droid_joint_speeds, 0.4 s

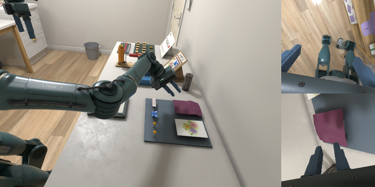R joints 72 40 -71 63 -150 78 -13, 668 -445 97, 43 -57 -70, -44 55 -71, 24. L joints 114 47 -80 123 -61 104 -100, 319 162 282, 0 0 -100, 0 -100 0, 110. Torso joints 392. Base. Camera 85 -688 524, 64 49 -60, 65 -76 7

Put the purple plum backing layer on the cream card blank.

[-0.02, -0.01, -0.01, -0.01, -0.01, -0.03, 0.01, 0.78, 0.00, 0.00, 0.00, 0.00, 0.00, 0.00, 0.00, 0.00, 0.000, 0.000, 0.000, 0.000]
